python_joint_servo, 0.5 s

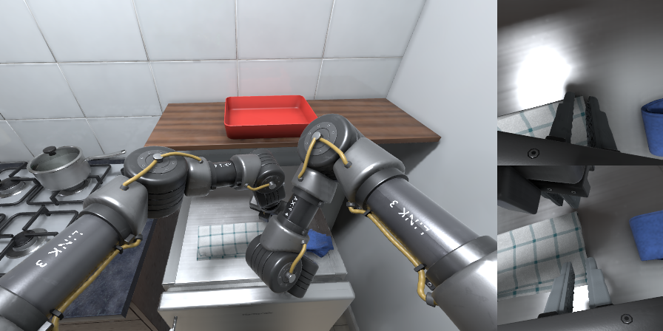R joints 94 -9 -140 123 -80 -56 58, 482 -112 906, 70 3 -72, -2 -100 -6, 16. L joints 85 -14 -107 60 -61 -13 -45, 594 -112 905, 33 -13 -94, -48 -88 -5, 16. Torso joints 795. Base. Head -4 39. Camera 136 -8 1503, 78 -5 -63, -7 -100 0
right.servo_j([1.642, -0.157, -2.451, 2.153, -1.391, -0.986, 1.018])
right.gripper.move(0.016)
left.servo_j([1.482, -0.250, -1.873, 1.044, -1.071, -0.226, -0.783])
left.gripper.move(0.016)
torso.move(0.795)
base.move(0.000, 0.000, 0.000)
head.move(-0.070, 0.679)

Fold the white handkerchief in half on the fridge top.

right.servo_j([1.642, -0.158, -2.451, 2.153, -1.392, -0.984, 1.018])
left.servo_j([1.478, -0.257, -1.876, 1.037, -1.064, -0.231, -0.788])
